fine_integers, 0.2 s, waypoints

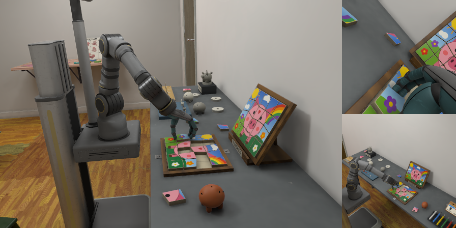R 354 -291 30, 0 1 -100, 100 7 0, 41, tips 13 10 105, 20 62 105, 5 64 105. Base. Camera 259 -1147 420, 6 94 -33, 100 -8 -5
35449,-29069,3033,-21388,-22879,-85,4053,1283,984,10458,2020,6200,10541,512,6395,10529,0,0,0

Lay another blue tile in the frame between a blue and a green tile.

35457,-29047,3092,-21388,-22871,-79,4299,1283,831,10456,2012,6289,10524,511,6650,10527,7,-65,-1
